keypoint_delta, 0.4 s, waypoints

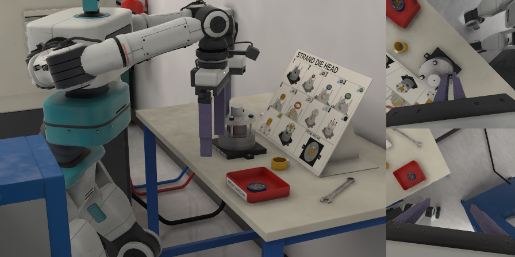R 35 482 1327, 0 100 0, -24 0 -97, 128. L 81 585 1878, 0 100 0, -96 0 30, 12. Base. Camera 706, -1 32 95, 100 2 0

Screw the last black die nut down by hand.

R500500500 L500500500524500509476500490 B500500500
